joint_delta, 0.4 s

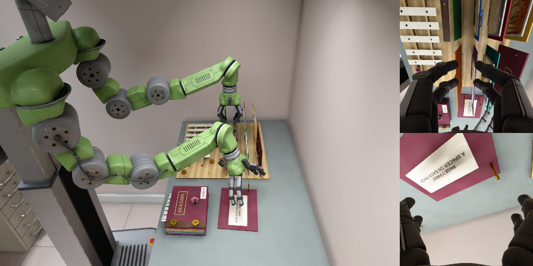R joints -21 13 36 57 11 -108 3, 639 -90 90, 38 -28 -88, 64 77 4, 126, tips 18 -90 136, 18 90 136, -18 89 137, -18 -89 137. L joints 4 21 70 17 128 137 -65, 611 240 199, 0 0 -100, 99 -14 0, 27, tips 18 21 147, 18 -22 146, -18 -22 146, -18 22 147. Torso joints 685. Base. Camera 465 -847 904, 0 82 -57, 100 -5 -7

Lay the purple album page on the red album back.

R501617510334637366818500t500503502i500495503m500494503r500506503 L500497503500499502499500i500501500m500501500r500500500 B500500500
